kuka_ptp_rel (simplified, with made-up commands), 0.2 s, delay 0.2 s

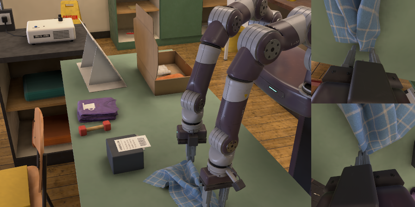R joints -35 55 31 67 -1 28 -44, 430 64 37, 0 -1 -100, 98 -17 0, 2. L joints 15 45 40 83 3 8 -104, 428 284 23, 6 1 -100, -100 -6 -6, 42. Torso joints 812. Base. Camera 792 1080 815, -20 -86 -47, -97 24 -1

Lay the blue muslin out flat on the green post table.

R: GRIP(4.1)
L: PTP_REL {A1 -0.03, A2 0.20, A3 -0.08, A4 -0.20, A5 -0.05, A6 0.08, A7 0.07}
